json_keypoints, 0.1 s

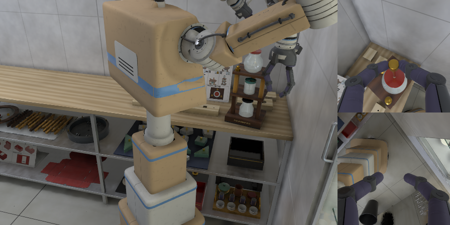R 265 -333 420, 0 0 -100, 3 -100 0, 33, tips 0 -25 146, 0 24 147. L 581 80 503, 71 -20 -68, -26 -97 1, 12, tips 0 15 145, 0 -14 146. Base. Camera -486 -916 838, 44 75 -49, 86 -51 0
{"right": {"points": [264.7, -333.3, 540.1, 264.0, -306.3, 420.2, 265.8, -359.1, 420.0], "thumb": [0.0, -25.1, 145.8], "index": [0.0, 24.3, 146.7]}, "left": {"points": [496.7, 104.1, 584.3, 577.1, 64.4, 502.9, 585.5, 95.6, 502.5], "thumb": [0.0, 14.6, 145.5], "index": [0.0, -14.3, 146.0]}, "base": [0.0, 0.0, 0.000]}

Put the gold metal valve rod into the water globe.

{"right": {"points": [264.7, -333.5, 540.0, 263.9, -306.5, 420.2, 265.7, -359.4, 419.9], "thumb": [0.0, -25.8, 145.8], "index": [0.0, 24.4, 146.6]}, "left": {"points": [496.6, 103.5, 578.2, 578.6, 69.8, 496.7, 583.8, 89.1, 496.5], "thumb": [0.0, 6.3, 142.2], "index": [0.0, -2.2, 140.9]}}
